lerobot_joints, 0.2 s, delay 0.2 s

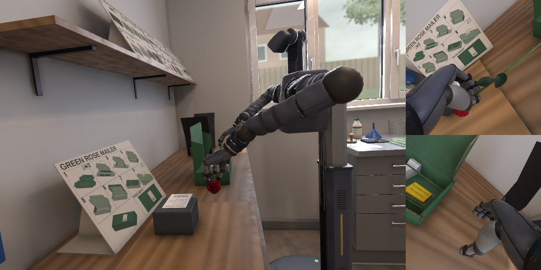R joints 19 97 -51 131 27 -37 73, 412 -378 103, 8 0 -100, 100 -1 8, 80, tips 15 -1 124, 21 94 125, 4 94 125, -12 94 122, -28 95 107. L joints 52 93 -79 127 36 -34 58, 439 371 111, 12 -3 -99, -99 9 -12, 1, tips 15 -36 124, 23 -53 125, 7 -51 125, -10 -42 56, -22 -41 51. Torso joints 772. Base. Camera 340 1214 393, 15 -98 -13, -99 -14 -8
{"right_j1.pos": 18.7, "right_j2.pos": 97.1, "right_j3.pos": -50.6, "right_j4.pos": 130.8, "right_j5.pos": 27.2, "right_j6.pos": -37.4, "right_j7.pos": 72.7, "right_grip.pos": 83, "right_thumb_x.pos": 14.9, "right_thumb_y.pos": -0.8, "right_thumb_z.pos": 124.4, "right_index_x.pos": 20.8, "right_index_y.pos": 93.8, "right_index_z.pos": 125.5, "right_middle_x.pos": 3.8, "right_middle_y.pos": 94.3, "right_middle_z.pos": 125.4, "right_ring_x.pos": -12.4, "right_ring_y.pos": 94.3, "right_ring_z.pos": 122.0, "right_little_x.pos": -28.1, "right_little_y.pos": 95.1, "right_little_z.pos": 107.0, "left_j1.pos": 52.1, "left_j2.pos": 93.1, "left_j3.pos": -78.9, "left_j4.pos": 126.5, "left_j5.pos": 36.0, "left_j6.pos": -33.7, "left_j7.pos": 58.1, "left_grip.pos": 1, "left_thumb_x.pos": 15.5, "left_thumb_y.pos": -36.3, "left_thumb_z.pos": 124.2, "left_index_x.pos": 23.4, "left_index_y.pos": -53.5, "left_index_z.pos": 125.0, "left_middle_x.pos": 6.8, "left_middle_y.pos": -50.8, "left_middle_z.pos": 124.9, "left_ring_x.pos": -9.9, "left_ring_y.pos": -42.5, "left_ring_z.pos": 56.1, "left_little_x.pos": -21.7, "left_little_y.pos": -41.4, "left_little_z.pos": 51.0, "t1.pos": 772.0, "forward.pos": 0.0, "left.pos": 0.0, "turn_left.pos": 0.0}

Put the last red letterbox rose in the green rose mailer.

{"right_j1.pos": 18.7, "right_j2.pos": 96.9, "right_j3.pos": -50.7, "right_j4.pos": 130.6, "right_j5.pos": 26.9, "right_j6.pos": -37.3, "right_j7.pos": 72.9, "right_grip.pos": 83, "right_thumb_x.pos": 15.0, "right_thumb_y.pos": -0.3, "right_thumb_z.pos": 124.4, "right_index_x.pos": 20.8, "right_index_y.pos": 94.0, "right_index_z.pos": 125.4, "right_middle_x.pos": 3.8, "right_middle_y.pos": 94.5, "right_middle_z.pos": 125.4, "right_ring_x.pos": -12.4, "right_ring_y.pos": 94.5, "right_ring_z.pos": 121.9, "right_little_x.pos": -28.2, "right_little_y.pos": 95.3, "right_little_z.pos": 107.0, "left_j1.pos": 55.3, "left_j2.pos": 80.8, "left_j3.pos": -82.7, "left_j4.pos": 134.9, "left_j5.pos": 21.8, "left_j6.pos": -49.4, "left_j7.pos": 72.0, "left_grip.pos": 0, "left_thumb_x.pos": 16.7, "left_thumb_y.pos": -47.3, "left_thumb_z.pos": 121.2, "left_index_x.pos": 22.4, "left_index_y.pos": -47.6, "left_index_z.pos": 123.0, "left_middle_x.pos": 5.8, "left_middle_y.pos": -43.8, "left_middle_z.pos": 120.9, "left_ring_x.pos": -10.2, "left_ring_y.pos": -42.3, "left_ring_z.pos": 56.0, "left_little_x.pos": -21.1, "left_little_y.pos": -41.1, "left_little_z.pos": 50.9, "t1.pos": 773.5, "forward.pos": 0.0, "left.pos": 0.0, "turn_left.pos": 0.0}
